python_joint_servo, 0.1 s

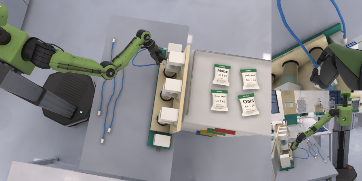R joints 22 50 69 -93 -59, 382 -683 175, -56 -80 -23, 51 -11 -86, 3, tips 21 34 106, 19 58 108, 6 46 63, -10 43 56. Torso joints 704. Base. Camera -109 -754 1533, 20 10 -97, 43 -90 -1
arm.servo_j([0.393, 0.868, 1.213, -1.623, -1.024])
arm.gripper.move(0.003)
arm.move_thumb(0.021, 0.034, 0.106)
arm.move_index(0.019, 0.058, 0.108)
arm.move_middle(0.006, 0.046, 0.063)
arm.move_ring(-0.010, 0.043, 0.056)
torso.move(0.704)
base.move(0.000, 0.000, 0.000)

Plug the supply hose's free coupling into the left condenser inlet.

arm.servo_j([0.515, 0.845, 1.057, -1.659, -1.167])
arm.gripper.move(0.000)
arm.move_thumb(0.021, 0.044, 0.100)
arm.move_index(0.021, 0.048, 0.102)
